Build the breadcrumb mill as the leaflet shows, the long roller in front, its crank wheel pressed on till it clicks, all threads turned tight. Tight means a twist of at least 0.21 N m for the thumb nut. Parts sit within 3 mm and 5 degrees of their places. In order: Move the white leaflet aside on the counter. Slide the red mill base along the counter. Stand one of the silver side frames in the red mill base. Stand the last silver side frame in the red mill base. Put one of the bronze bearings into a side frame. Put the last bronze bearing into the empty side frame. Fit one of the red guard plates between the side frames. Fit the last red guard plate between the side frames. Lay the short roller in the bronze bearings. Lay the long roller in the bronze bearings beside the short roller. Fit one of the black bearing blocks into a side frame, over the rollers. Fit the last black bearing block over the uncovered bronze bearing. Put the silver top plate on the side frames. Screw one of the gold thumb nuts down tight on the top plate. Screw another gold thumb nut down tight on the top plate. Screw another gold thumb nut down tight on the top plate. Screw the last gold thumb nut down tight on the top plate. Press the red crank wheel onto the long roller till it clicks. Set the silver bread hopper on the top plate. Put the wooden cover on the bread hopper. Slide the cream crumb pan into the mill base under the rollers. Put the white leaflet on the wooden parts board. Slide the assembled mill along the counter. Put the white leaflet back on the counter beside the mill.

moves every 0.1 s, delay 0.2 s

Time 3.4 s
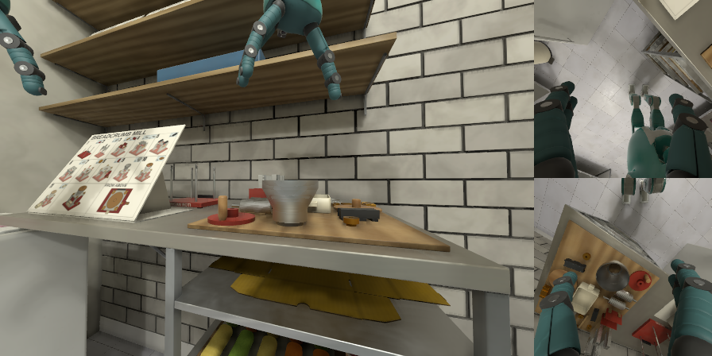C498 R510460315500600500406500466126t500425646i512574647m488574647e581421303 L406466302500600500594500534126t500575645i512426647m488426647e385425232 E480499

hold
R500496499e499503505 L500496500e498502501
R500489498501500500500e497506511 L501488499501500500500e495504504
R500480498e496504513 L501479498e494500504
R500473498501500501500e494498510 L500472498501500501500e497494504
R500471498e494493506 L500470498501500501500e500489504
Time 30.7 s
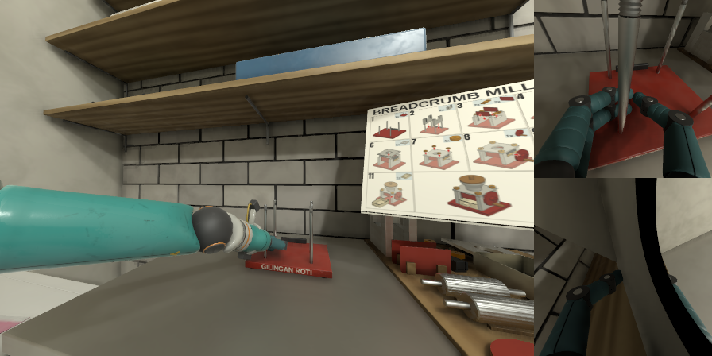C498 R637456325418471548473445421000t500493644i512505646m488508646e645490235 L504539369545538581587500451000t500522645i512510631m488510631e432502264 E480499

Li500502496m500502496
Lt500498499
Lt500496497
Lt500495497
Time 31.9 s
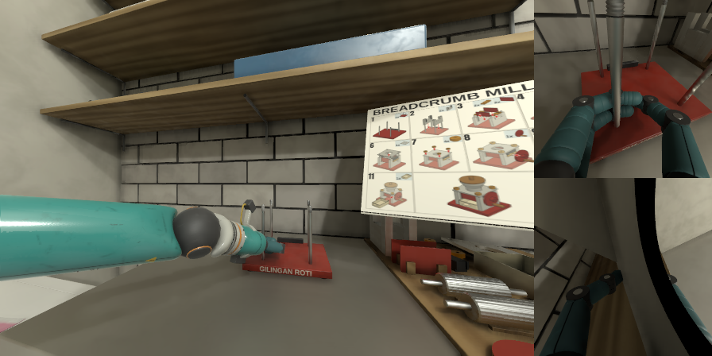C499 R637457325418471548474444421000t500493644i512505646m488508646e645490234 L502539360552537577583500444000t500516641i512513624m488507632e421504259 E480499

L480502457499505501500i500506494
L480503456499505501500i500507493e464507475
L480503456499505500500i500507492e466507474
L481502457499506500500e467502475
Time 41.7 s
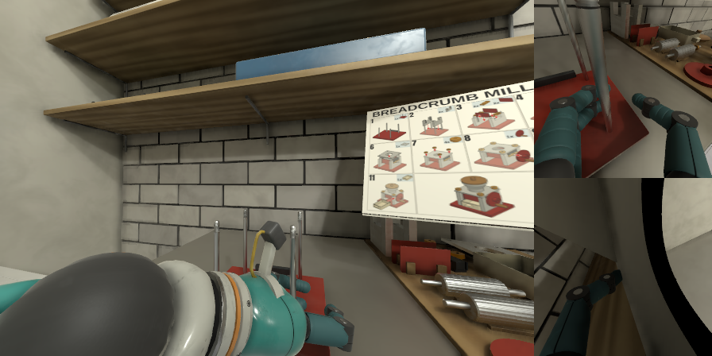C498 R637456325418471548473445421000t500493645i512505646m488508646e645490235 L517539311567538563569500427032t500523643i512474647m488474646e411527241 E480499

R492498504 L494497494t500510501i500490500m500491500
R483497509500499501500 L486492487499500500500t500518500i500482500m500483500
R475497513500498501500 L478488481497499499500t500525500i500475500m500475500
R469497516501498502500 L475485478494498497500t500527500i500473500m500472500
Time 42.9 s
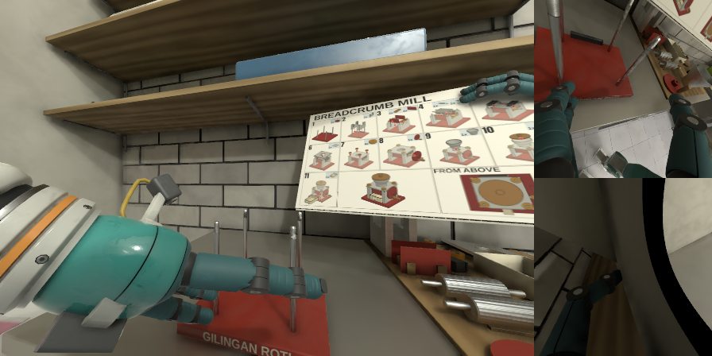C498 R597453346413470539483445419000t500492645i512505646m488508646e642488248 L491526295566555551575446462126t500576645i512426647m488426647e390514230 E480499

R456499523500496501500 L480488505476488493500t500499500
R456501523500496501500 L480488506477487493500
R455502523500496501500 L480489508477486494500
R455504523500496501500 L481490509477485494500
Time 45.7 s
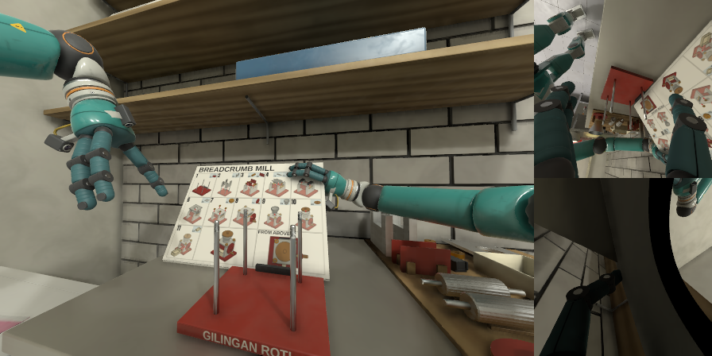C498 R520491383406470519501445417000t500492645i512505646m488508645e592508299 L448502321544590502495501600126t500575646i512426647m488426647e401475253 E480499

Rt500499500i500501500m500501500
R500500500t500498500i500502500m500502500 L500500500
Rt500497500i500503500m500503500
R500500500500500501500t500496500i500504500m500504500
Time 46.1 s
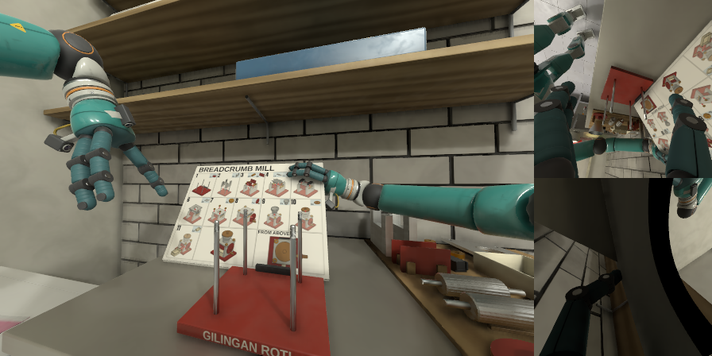C498 R520491383406472519500445416001t500490645i512507646m488510646e592507299 L448502321544590502495501600126t500575646i512426647m488426647e401475253 E480499

Rt500487500i500514500m500512500
Rt500483500i500517500m500515501
Rt500487500
hold
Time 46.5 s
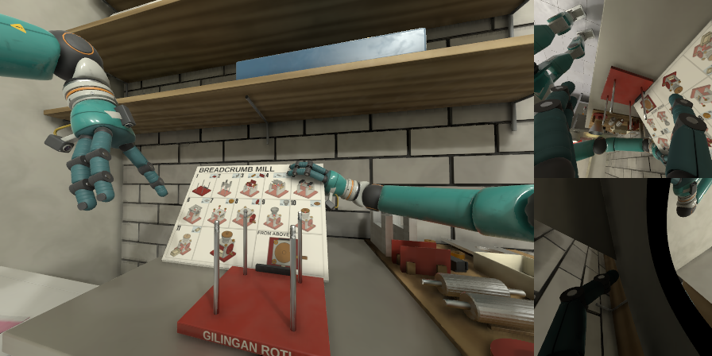C498 R520491383406471519501445416027t500476645i512520646m488522646e592508299 L448502321544590502495501600126t500575646i512426647m488426647e401475253 E480499

Ri500504500
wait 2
R501500500
R502500499
R505500499
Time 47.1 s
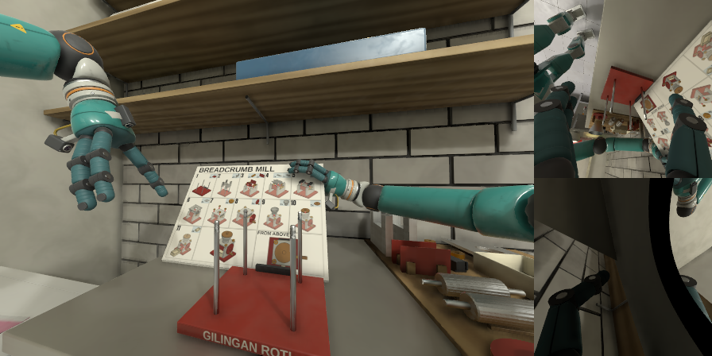C498 R520491383406471519500445416036t500473645i512526646m488526647e592508299 L448502321544590502495501600126t500575646i512426647m488426647e401475253 E480499

R508500498
R510499497
R511498498
R515492501
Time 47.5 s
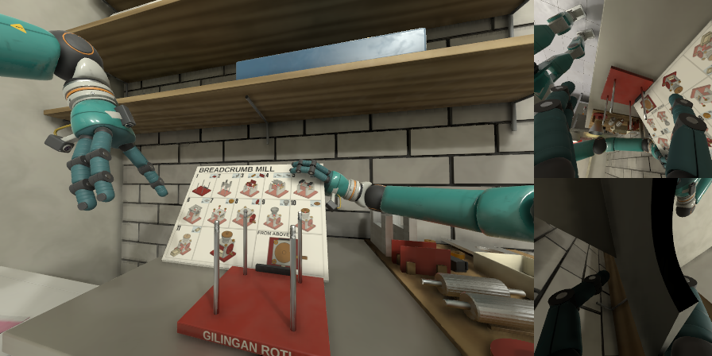C498 R523491382406471519500445417036t500473645i512526646m488526647e594508298 L448502321544590502495501600126t500575646i512426647m488426647e401475253 E480499

R519486504
R527476506
R531469505500501500500
R524466495499503500500
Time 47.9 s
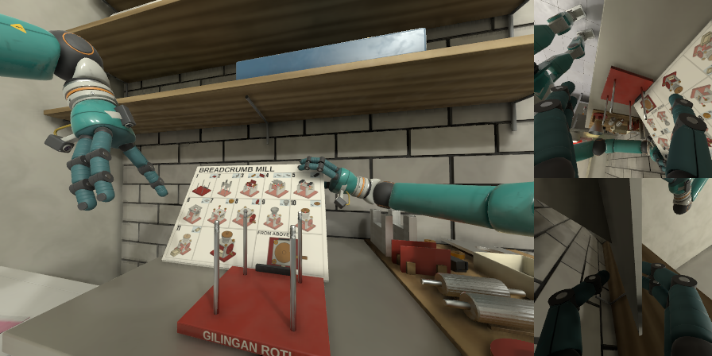C498 R532485383406471519500445416036t500473645i512526646m488526647e597504298 L448502321544590502495501600126t500575646i512426647m488426647e401475253 E480499

R513467483498506499500 L500500500
R507467475498507499500
R504460471498504500500
R502453470499501500500
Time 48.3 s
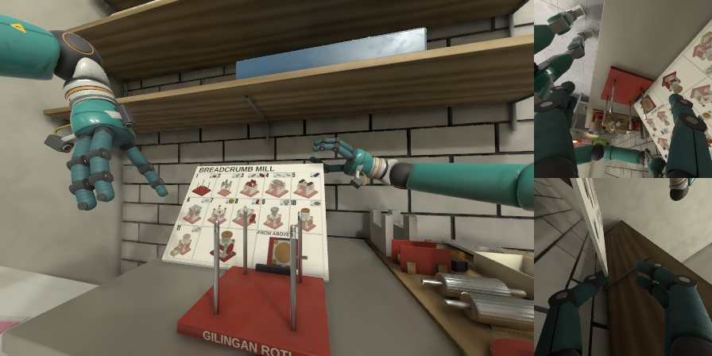C498 R539471378408472526494443418036t500473645i512526646m488526647e611499291 L448502321544590502495501600126t500575646i512426647m488426647e401475253 E480499

R505453475501498500500
R511463483502495501500
R514497501502494501500
R515531518502495501500
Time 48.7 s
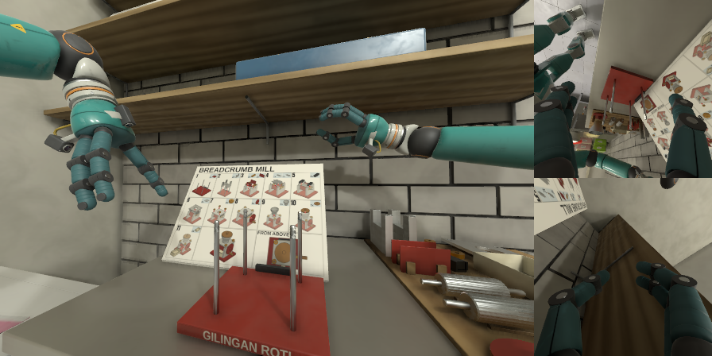C498 R541454367407472525494443418036t500473645i512526646m488526647e620489285 L448502321544590502495501600126t500575646i512426647m488426647e401475253 E480499

R510548520
R505544512500498500500
R503533504500499500500
R501522500
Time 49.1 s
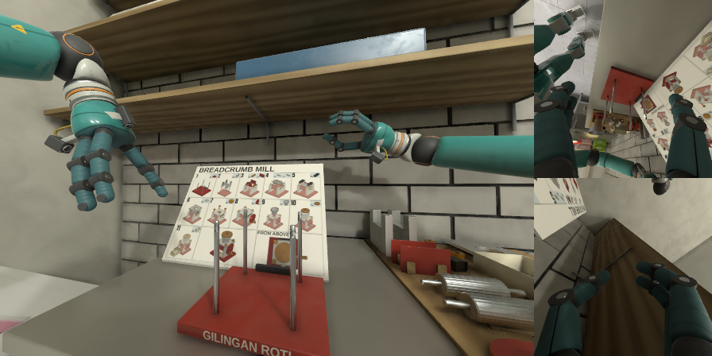C498 R546468373406471519500445417036t500473645i512526646m488526647e614497289 L448502321544590502495501600126t500575646i512426647m488426647e401475253 E480499

R500513500
hold
hold
hold
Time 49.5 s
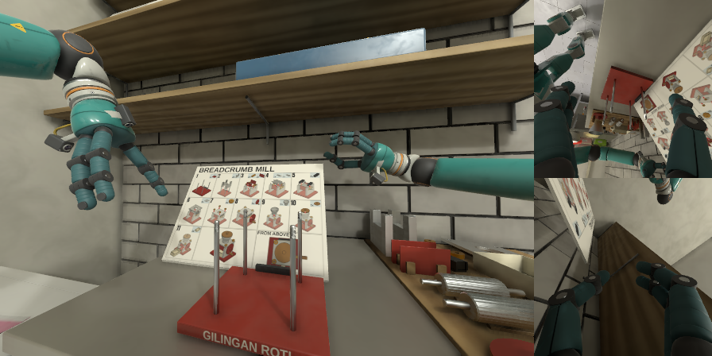C498 R546474373406471519500445417036t500473645i512526646m488526647e613500289 L448502321544590502495501600126t500575646i512426647m488426647e401474253 E480499

hold
E500506
E500526
E500549
E500562
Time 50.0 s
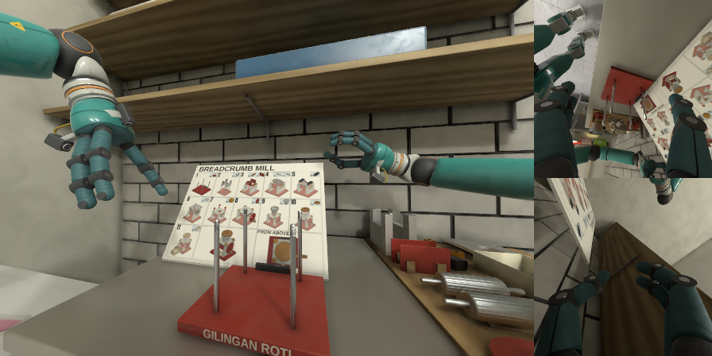C501 R546473373406471519500445417036t500473645i512526646m488526647e613499289 L448501321544590502495501600126t500575646i512426647m488426647e401473253 E480502

E500552
hold
hold
hold
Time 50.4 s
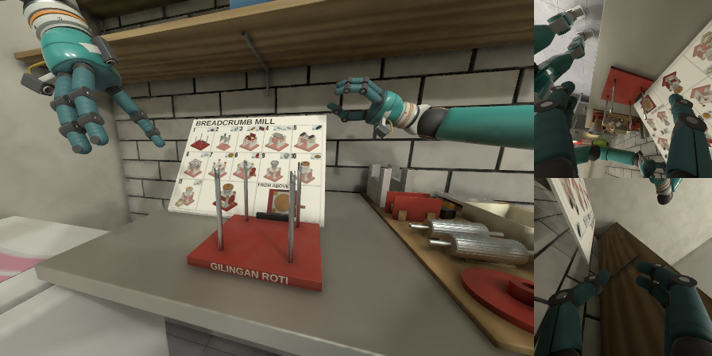C513 R546468373406471519500445417036t500473645i512526646m488526647e613494289 L448496321544590502495501600126t500575646i512426647m488426647e401469252 E480514

hold
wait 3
R499500499 B500499500
R497500499 B499497500
R495500499 B499494501
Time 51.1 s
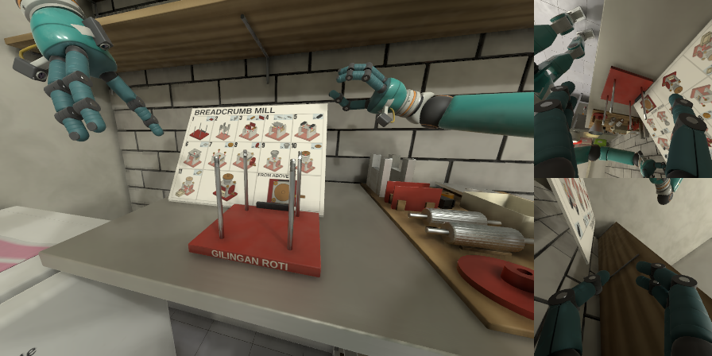C514 R546468373406471519500445417036t500473645i512526646m488526647e613494288 L448496321544590502495501600126t500575646i512426647m488426647e401468253 E480514

R494500498 B499491502
R492501498 B498488502
R490501498500501500500 B497487502
R489500496 B497486502
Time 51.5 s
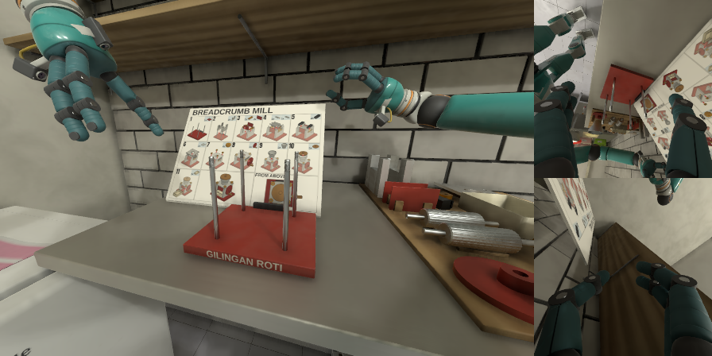C514 R543468372406471519500445417036t500473645i512526646m488526647e613494288 L448496321544590502495501600126t500575646i512426647m488426647e401468252 E480514

R489499496 B498486502
R489500497 B498486502
R490501498 B498488502
R491500498 B498490502
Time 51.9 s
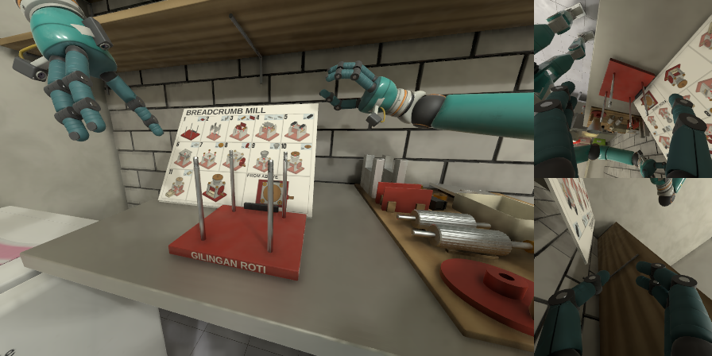C514 R538468370406471520500445417036t500473645i512526646m488526647e612495288 L448496321544590502495501600126t500575646i512426647m488426647e400468252 E480514

R493499497 B499492501
R495500498 B499495500
R498501500500501500500
hold
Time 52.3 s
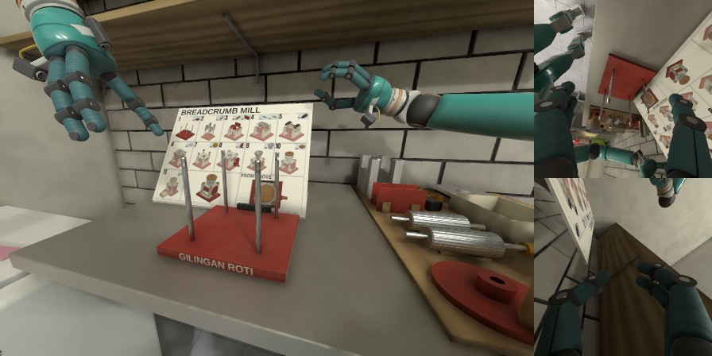C514 R535468370406471520499445417036t500473645i512526646m488526647e613496288 L448496321544590502495501600126t500575646i512426647m488426647e401468252 E480514

hold
hold
hold
R511499498t500504500i500496500m500497500
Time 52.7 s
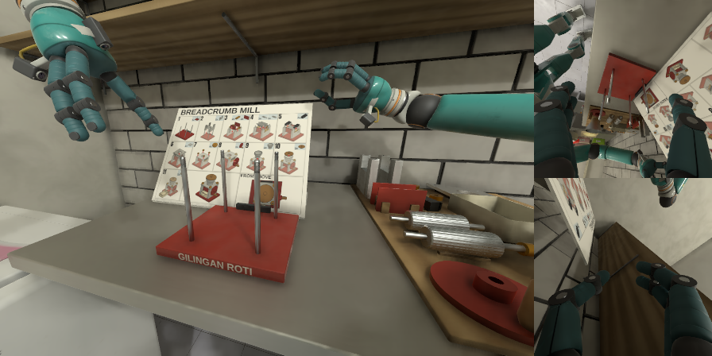C514 R535468370406471520499445417036t500473645i512526646m488526647e613496288 L448496321544590502495501600126t500575646i512426647m488426647e401468253 E480514

R521499495501501498500t500506499i500496499m500495499
R525505495507506491500t500503500i500497500m500497500
R523511498513511483500t500507498i500495499m500494498
R519516501517513477500t500514495i500489497m500489496
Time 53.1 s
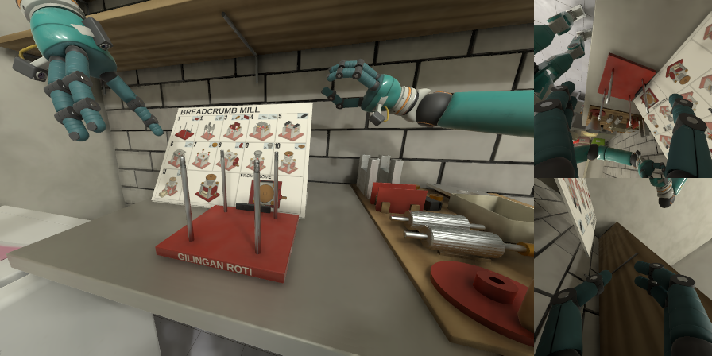C514 R542469368406475523493449415029t500477645i512523646m488523646e618494284 L448496321544590502495501600126t500575646i512426647m488426647e401468252 E480514

R516518503520512473500t500499501i500500501m500501501
R513518503521510471500m500504502
R511518503520508470500i500506502
R509517504520505469500t500496501
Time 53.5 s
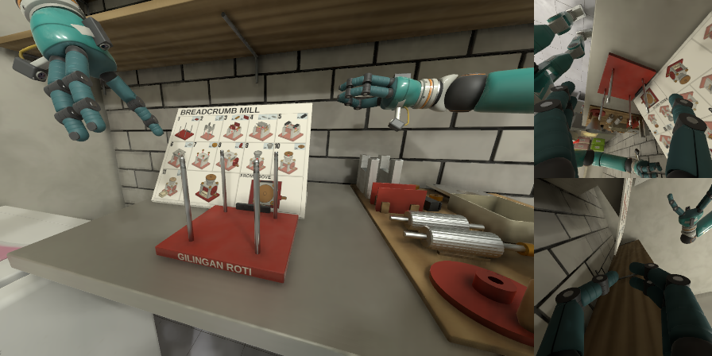C514 R550477370408507538461488409025t500479645i512521647m488521647e626484278 L448496321544590502495501600126t500575646i512426647m488426647e401468252 E480514

R509516504520502468500m500501500
R508515504518499468500
R508515504517497468500
R508515504517494467500
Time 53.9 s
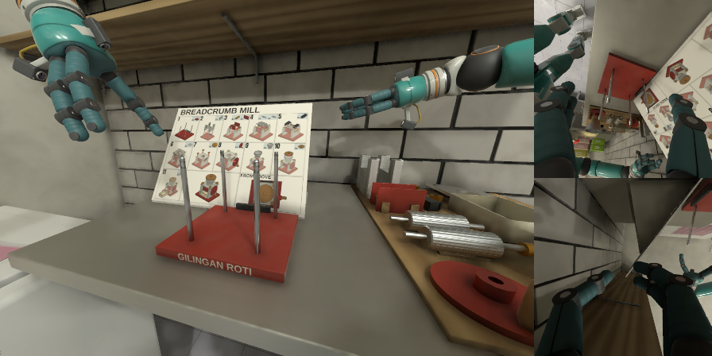C514 R553485372419536546464533412029t500476646i512522647m488522647e628473276 L448496321544590502495501600126t500575646i512426647m488426647e401468253 E480514

R508515504516492467500
R508514505514490467500
R509513505512488467500
R509513506510486467500
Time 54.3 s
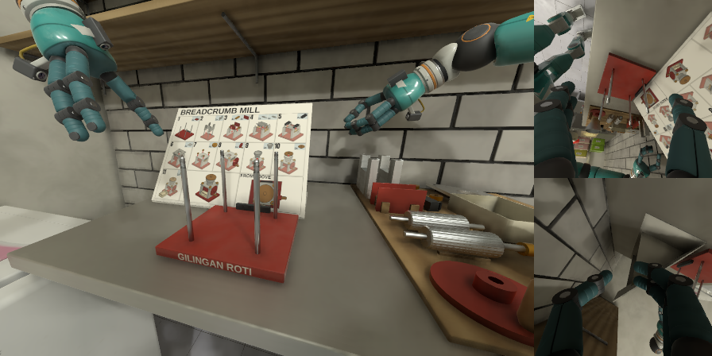C514 R557492374437561548499561421029t500476646i512523647m488522647e626467278 L448496321544590502495501600126t500575646i512426647m488426647e401468253 E480514

R510513507508484467500
R511512508506482468500
R512510508504481468500
R513509509502479469500
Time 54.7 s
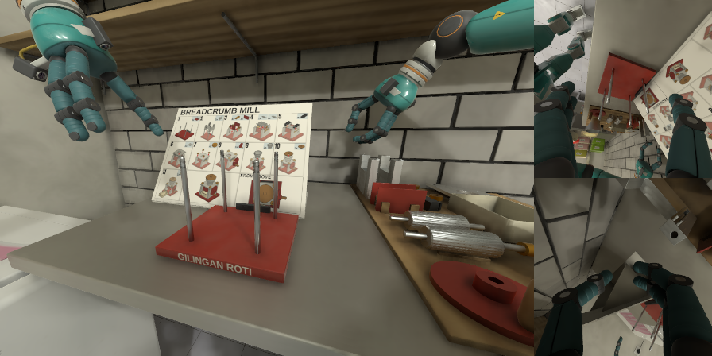C514 R562498376460581544547559434029t500476646i512523647m488522647e620467285 L448496321544590502495501600126t500575646i512426647m488426647e401468253 E480514

R515507510500478470500
R517503511497478471500
R519500512494478472500
R518500512493481476500
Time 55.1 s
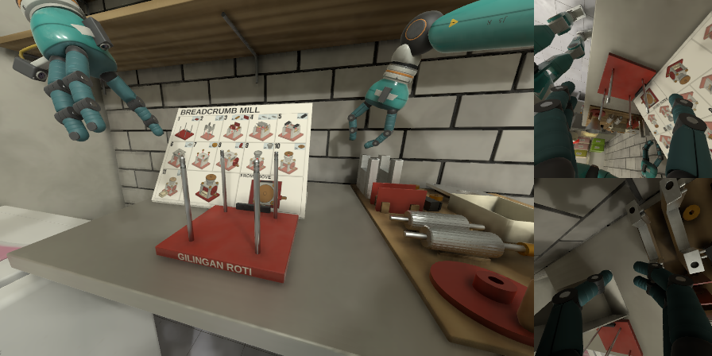C514 R569501380484592535581533452029t500476646i512523647m488522647e609465294 L448496321544590502495501600126t500575646i512426647m488426647e401468253 E480514

R516503511493484481500
R512507507495489487500
R508510504497494493500
R504508502499498497500
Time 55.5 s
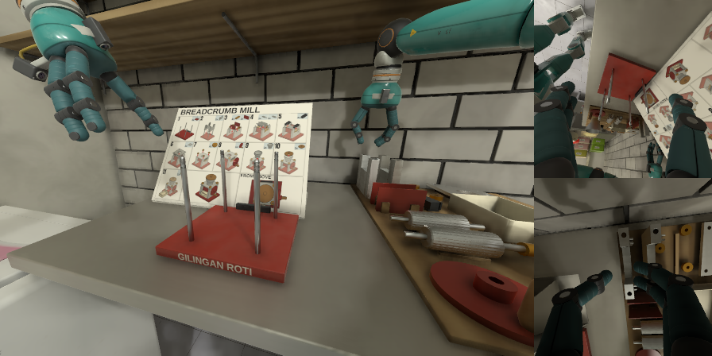C514 R576502384504597524596503471029t500476646i512523647m488522647e597463301 L448496321544590502495501600126t500575646i512426647m488426647e401468252 E480514

hold
hold
hold
hold
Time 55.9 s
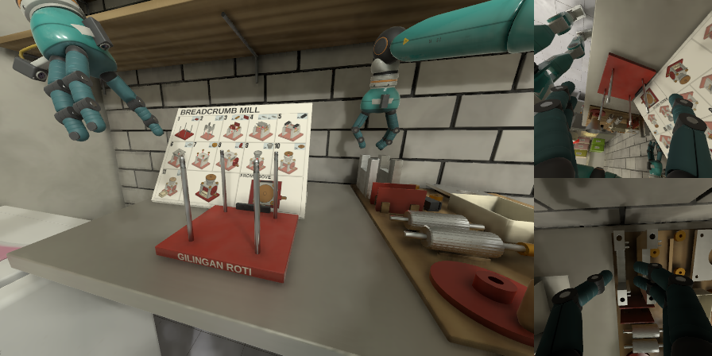C514 R577504385506597523596500473029t500476646i512523647m488522647e596464302 L448496321544590502495501600126t500575646i512426647m488426647e401468252 E480514

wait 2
R499510500
R499521500501500501500
R499530500
R499531500502500501500
R499530500
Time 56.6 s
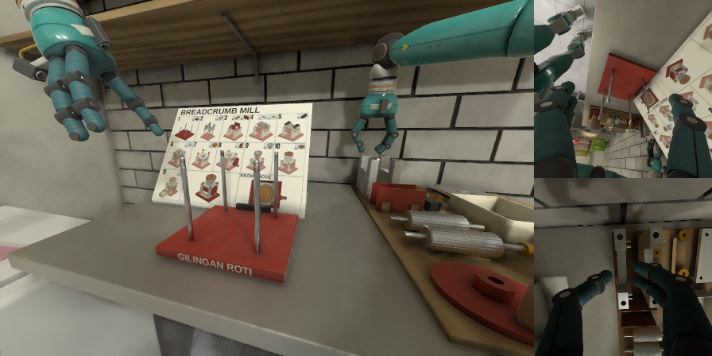C514 R577510385506597524596501473029t500476646i512523647m488522647e598467301 L448496321544590502495501600126t500575646i512426647m488426647e401468253 E480514

R500526500
R500521500
R500516500
R500508500
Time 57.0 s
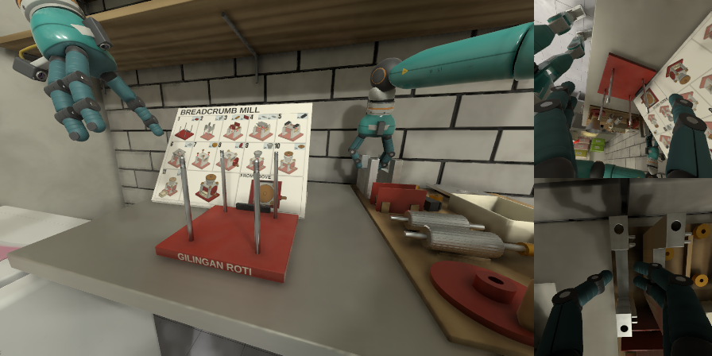C514 R577523385505597525596502473029t500476646i512523647m488522647e600472300 L448496321544590502495501600126t500575646i512426647m488426647e401468253 E480514

hold
hold
Rt500504500i500495500m500496500
Rt500505500m500495500
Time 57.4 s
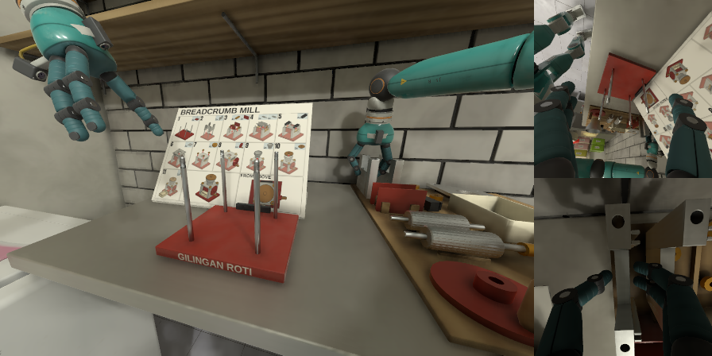C514 R577525385505597525596502473029t500476646i512523647m488522647e600473300 L448496321544590502495501600126t500575646i512426647m488426647e401468253 E480514

Rt500505500i500495500m500495500
Rt500505500i500495500m500495500
Rt500505500i500495500m500495500
Rt500501500i500495500m500495500
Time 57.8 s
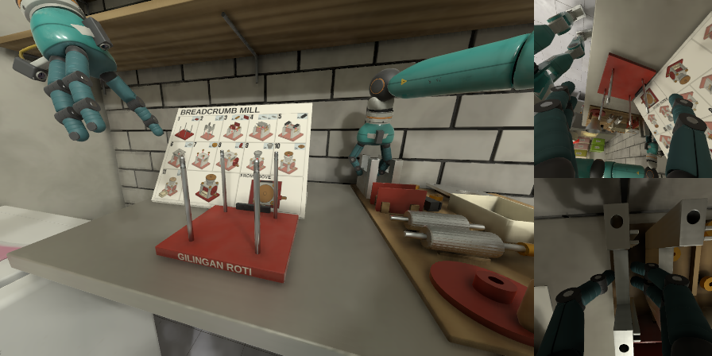C514 R577525385505597525596502473018t500482646i512517647m488517647e600473300 L448496321544590502495501600126t500575646i512426647m488426647e401468252 E480514

Ri500494500m500499500
Rt500512495i500491496m500492496
Rt500524488i500484492m500483492
Rt500533482i500477488m500477489
R500498500t500531483
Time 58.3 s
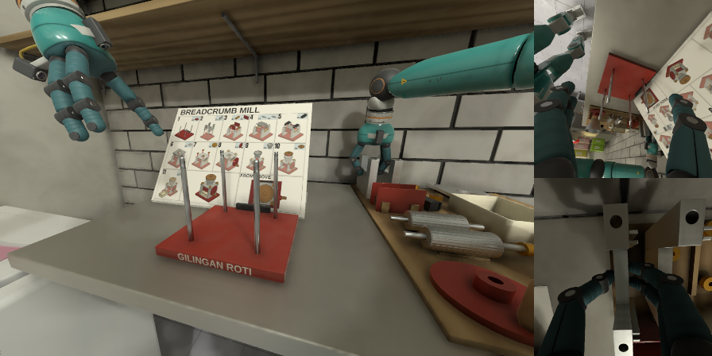C514 R577525385505597525596502473012t500484645i512513646m488513646e600473300 L448496321544590502495501600126t500575646i512426647m488426647e401468252 E480514

R500490500
R499480499
R494470494m500477489
R488465486
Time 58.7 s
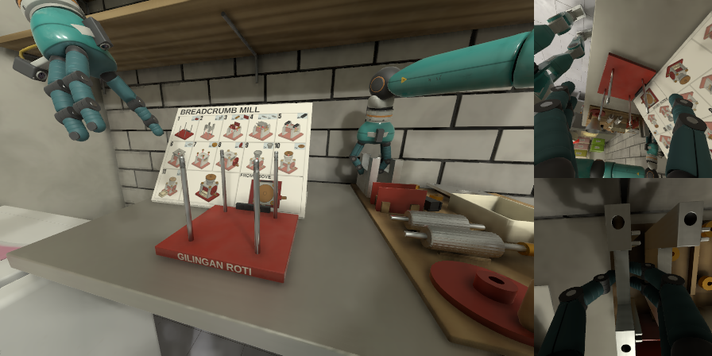C514 R577522385505597525596502473011t500485645i512513646m488514646e600472300 L448495321544590502495501600126t500575646i512426647m488426647e401468252 E480514

R479467475
R472472467
R467476462
R466479461499500499500
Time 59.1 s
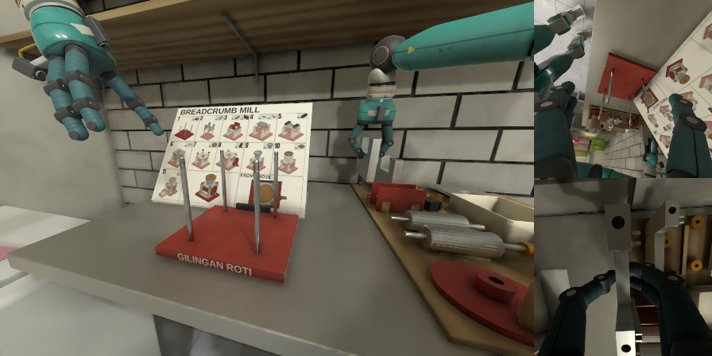C514 R567508373505596526596502473011t500485645i512513646m488514646e604466298 L448496321544590502495501600126t500575646i512426647m488426647e401468252 E480514

R465480460
R464480460
R464480459
R464481459500500500500
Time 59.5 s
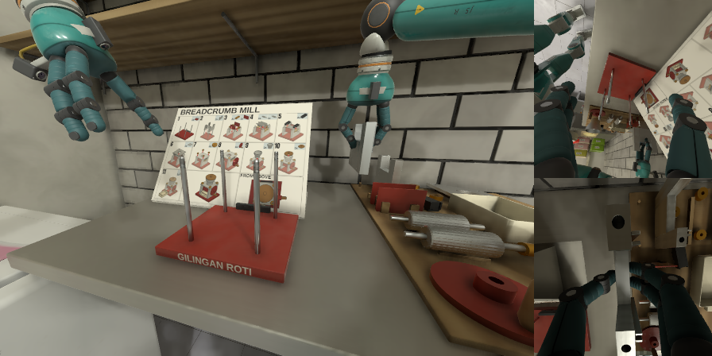C514 R554501358506597525596501473011t500485645i512513646m488514646e605462297 L448496321544590502495501600126t500575646i512426647m488426647e401468252 E480514

R463481461e487489506
R461481462e483482506
R460481464e479477506
R458482466e475472506
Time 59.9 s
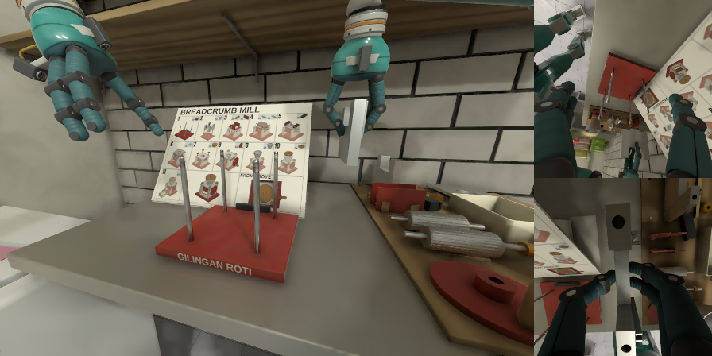C514 R536492339506597526596501473011t500485645i512513646m488514646e600458299 L448496321544590502495501600126t500575646i512426647m488426647e401469252 E480514

R456484469500501500500e469472507
R453485472e464472506
R450486478e457478507
R448489483e452481506
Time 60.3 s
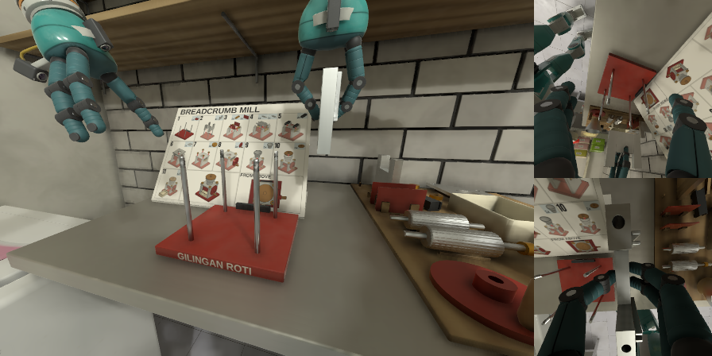C514 R516486326506597525596502473011t500485645i512513646m488514646e587446301 L448495321544590502495501600126t500575646i512426647m488426647e401468252 E480514

R446494492e449484504
R445495501e447489501
R447498506e447498501
R450500508501500500500e450501499
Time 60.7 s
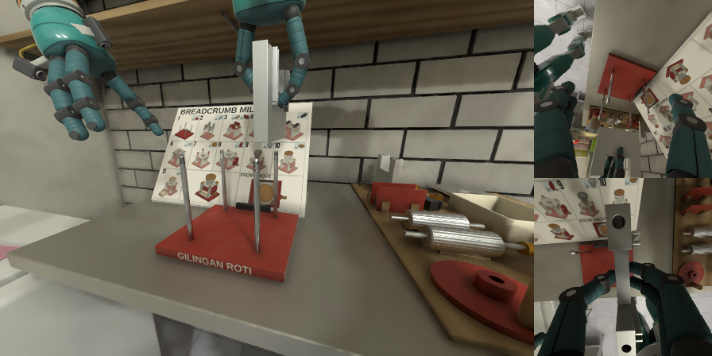C514 R496484324506597525596501473011t500485645i512513646m488514646e565439303 L448495321544590502495501600126t500575646i512426647m488426647e401468252 E480514

R458502509e457502497
R466500507
R478502504
R488506502
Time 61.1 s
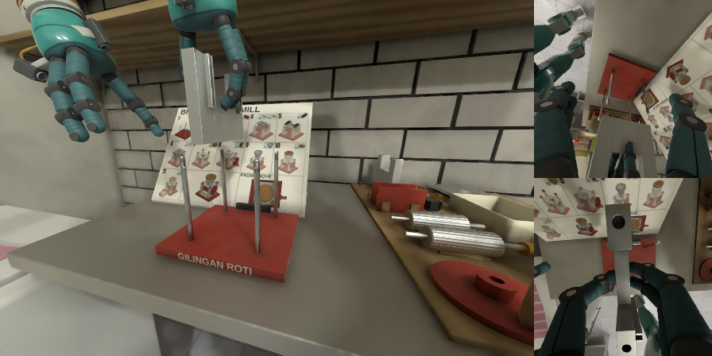C514 R476485327506597525596501473011t500485645i512513646m488514646e546440302 L448495321544590502495500600126t500575646i512426647m488426647e401468252 E480514

R495504502
hold
R500499500
hold
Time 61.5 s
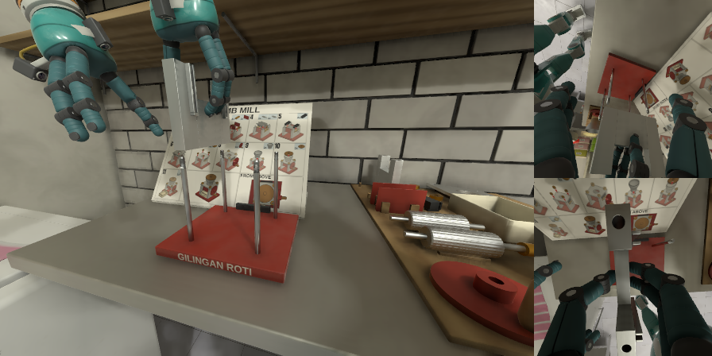C514 R474487328506597525596501473011t500485645i512514646m488514646e543441302 L448496321544590502495501600126t500575646i512426647m488426647e401468252 E480514

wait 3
R499499499
R498500498498500500500
R497502497497500500500
hold
R499500499
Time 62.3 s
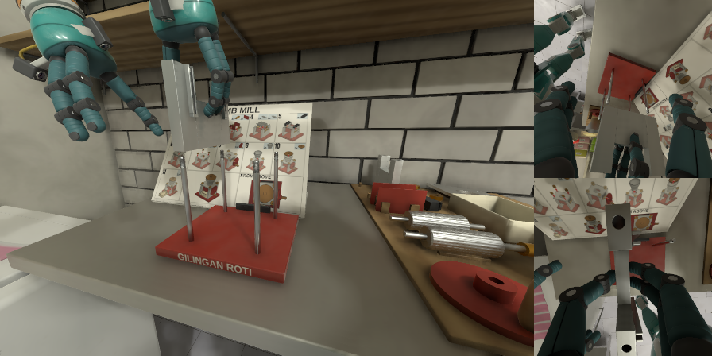C514 R473487328506597523596501473011t500485645i512514646m488514646e542442302 L448496321544590502495501600126t500575646i512426647m488426647e401468252 E480514

R500501499
R500503499
R500504500t500529484i500477488
R500503500
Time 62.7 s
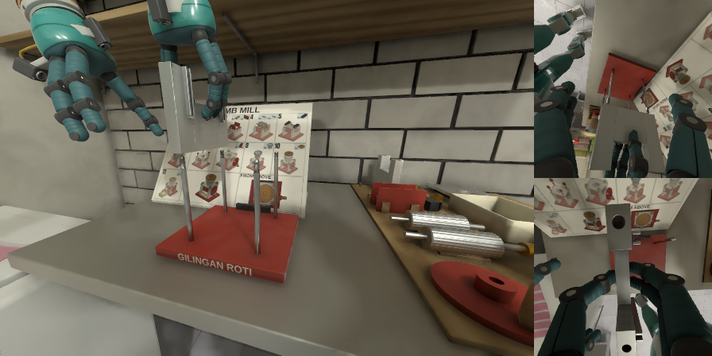C514 R473489327506597522596501473011t500485645i512514646m488514646e542443302 L448496321544590502495501600126t500575646i512426647m488426647e401468252 E480514

R500504499
R500504499
hold
hold
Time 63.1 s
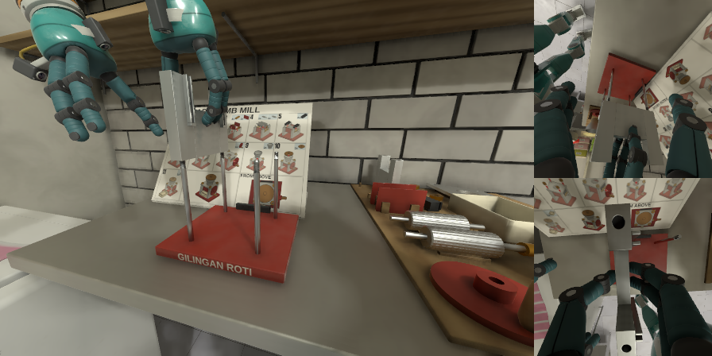C514 R473491327506597522596501473011t500485645i512513646m488514646e542444303 L448496321544590502495501600126t500575646i512426647m488426647e401468252 E480514

hold
R500509500
R500521500
R500529500
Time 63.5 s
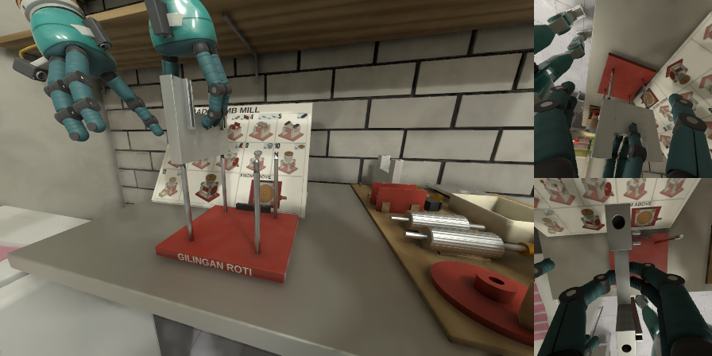C514 R473492327506597523596501473011t500485645i512513646m488514646e542445303 L448496321544590502495501600126t500575646i512426647m488426647e401468252 E480514

R500529499
R500530499
R500530499
R500530499
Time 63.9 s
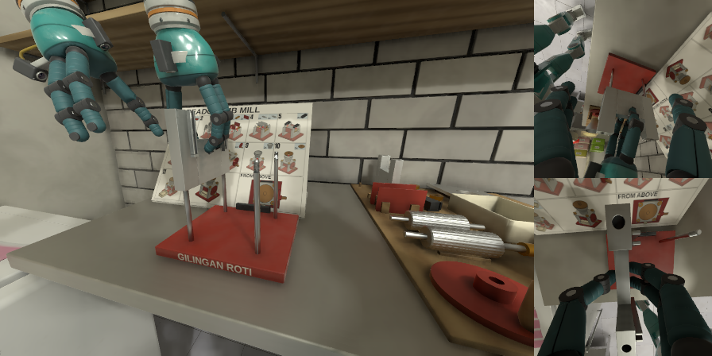C514 R473504327506597522596500473011t500485645i512513646m488514646e543451305 L448496321544590502495501600126t500575646i512426647m488426647e401468252 E480514

R500530499
R500525499
R500519499
R500511499
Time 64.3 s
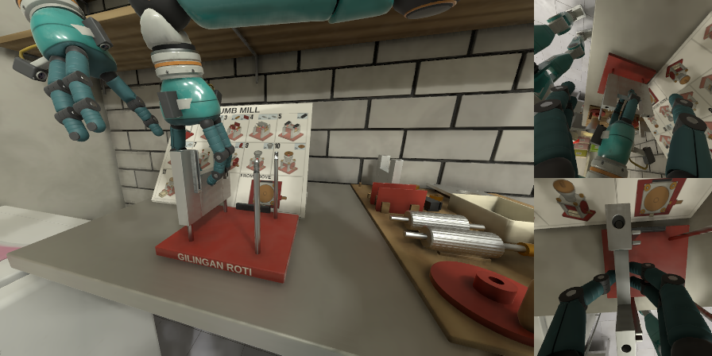C514 R472519327506597522596500472011t500485645i512513646m488514646e543458306 L448496321544590502495501600126t500575646i512426647m488426647e401468252 E480514

R500506499
R500502499
hold
hold
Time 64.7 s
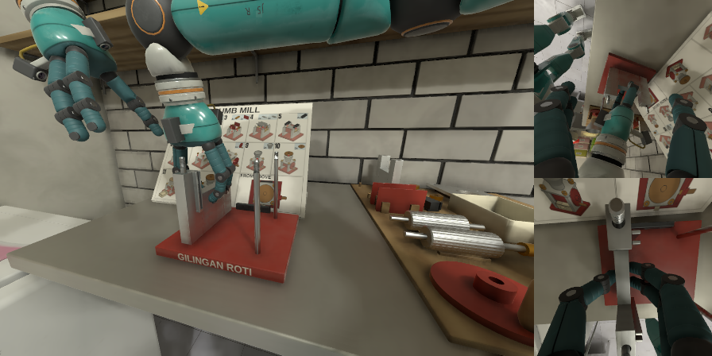C514 R473523327506597522596501472011t500485645i512514646m488514646e543460307 L448496321544590502495501600126t500575646i512426647m488426647e401468252 E480514

R500500500t500515494i500487495m500488495
Rt500500501i500499500m500499500
Rt500498500i500501500m500501500
Rt500498500i500503500m500503500
Rt500497499i500503499m500503499
Rt500492500i500509500m500508500
Rt500490500i500510500m500509500
